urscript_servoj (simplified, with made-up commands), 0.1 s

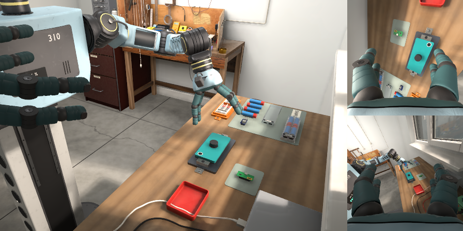R joints 38 52 -2 105 130 -76 65, 454 -185 430, 14 98 -11, 94 -17 -28, 112, tips 19 -66 131, 19 66 131, -19 66 131, -19 -66 131. L joints 32 68 -27 125 64 -82 59, 483 279 165, 45 -10 -89, -87 -29 -40, 112, tips 19 66 131, 19 -66 131, -19 -66 131, -19 66 131. Torso joints 661. Base. Camera 740 -343 531, -48 73 -49, 83 55 1
right: servoj([0.6663, 0.8992, -0.0398, 1.8339, 2.2628, -1.3287, 1.1395])
right: rq_move(0)
right: set_thumb([0.019, -0.066, 0.131])
right: set_index([0.019, 0.066, 0.131])
right: set_middle([-0.019, 0.066, 0.131])
right: set_ring([-0.019, -0.066, 0.131])
left: servoj([0.5588, 1.1867, -0.4782, 2.1801, 1.1134, -1.4379, 1.0291])
left: rq_move(0)
left: set_thumb([0.019, 0.066, 0.131])
left: set_index([0.019, -0.066, 0.131])
left: set_middle([-0.019, -0.066, 0.131])
left: set_ring([-0.019, 0.066, 0.131])
set_torso([0.661])
set_base([0.000, 0.000, 0.0000])

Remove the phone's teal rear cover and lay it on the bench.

right: servoj([0.6640, 0.8988, -0.0389, 1.8341, 2.2633, -1.3290, 1.1379])
left: servoj([0.6598, 1.1984, -0.6804, 2.1406, 1.0488, -1.4710, 0.8985])
set_base([0.000, 0.000, 0.0001])
